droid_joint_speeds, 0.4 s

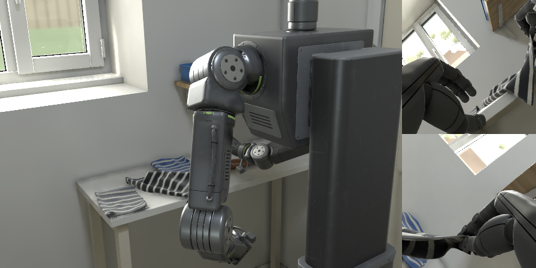R joints 29 35 -68 82 101 39 -62, 593 -131 898, 81 10 -58, 53 31 79, 0, tips 10 36 104, 17 40 105, 1 41 107, -10 38 102, -23 40 92. L joints -20 21 -46 86 -126 -58 136, 338 90 817, 86 -9 -50, -49 5 -87, 26, tips 12 -20 104, 17 -58 105, 3 -58 105, -11 -59 102, -23 -60 92. Torso joints 824. Base. Camera -655 707 1420, 82 -50 -29, -53 -85 -3

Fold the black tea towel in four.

[0.04, -0.01, 0.01, -0.03, 0.00, -0.05, 0.01, 1.00, 0.000, 0.000, 0.000, 0.000, 0.000, 0.000, 0.000, 0.000, 0.000, 0.000, 0.000, 0.000, 0.000, 0.000, 0.000, 0.00, 0.00, 0.00, 0.00, 0.00, 0.00, 0.00, 0.68, 0.000, 0.000, 0.000, 0.000, 0.000, 0.000, 0.000, 0.000, 0.000, 0.000, 0.000, 0.000, 0.000, 0.000, 0.000, 0.000, 0.000, 0.000, 0.000]
